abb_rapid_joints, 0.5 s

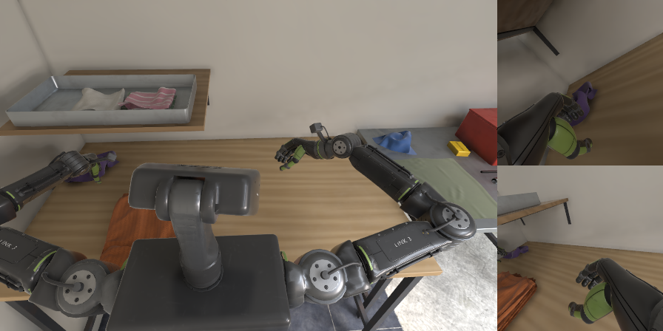R joints 114 77 -101 112 114 -46 42, 461 -214 217, -7 70 -71, 100 9 -1, 38, tips 15 20 124, 21 73 126, 4 74 126, -13 74 122, -27 76 109. L joints 114 71 -122 95 55 -48 62, 570 465 85, 19 8 -98, -92 -34 -21, 44, tips 15 -17 125, 21 -77 125, 4 -77 125, -12 -77 122, -27 -79 110. Torso joints 304. Base. Camera -214 -59 777, 76 -5 -65, -6 -100 1
T_ROB_R: MoveAbsJ [114.3,76.8,-101.4,112.4,114.4,-45.7,41.7], vmax, fine, tool0;
T_ROB_R: g_MoveTo 38.1;
T_ROB_R: Set_thumb [15.0,20.0,124.4];
T_ROB_R: Set_index [21.0,72.7,125.6];
T_ROB_R: Set_middle [3.7,73.6,125.5];
T_ROB_R: Set_ring [-12.6,74.0,122.0];
T_ROB_R: Set_little [-27.1,75.9,109.3];
T_ROB_L: MoveAbsJ [114.4,70.9,-122.4,94.8,54.5,-48.2,61.6], vmax, fine, tool0;
T_ROB_L: g_MoveTo 44.5;
T_ROB_L: Set_thumb [15.0,-17.1,124.5];
T_ROB_L: Set_index [21.2,-76.5,125.4];
T_ROB_L: Set_middle [4.1,-76.5,125.2];
T_ROB_L: Set_ring [-12.0,-77.1,122.0];
T_ROB_L: Set_little [-27.4,-78.6,109.6];
Set_torso [304.0];
Set_base [0.0,0.0,0.0];

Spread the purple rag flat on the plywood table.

T_ROB_R: g_MoveTo 37.9;
T_ROB_R: Set_thumb [14.8,19.5,124.4];
T_ROB_R: Set_middle [3.7,73.5,125.6];
T_ROB_R: Set_ring [-12.6,74.8,122.0];
T_ROB_R: Set_little [-27.1,75.7,109.3];
T_ROB_L: MoveAbsJ [114.9,78.0,-121.6,94.2,55.7,-45.0,53.7], vmax, fine, tool0;
T_ROB_L: g_MoveTo 44.2;
T_ROB_L: Set_thumb [15.2,-16.7,124.5];
T_ROB_L: Set_index [21.2,-76.0,125.4];
T_ROB_L: Set_middle [4.1,-75.9,125.1];
T_ROB_L: Set_ring [-12.0,-77.3,122.1];
T_ROB_L: Set_little [-27.4,-78.2,109.6];
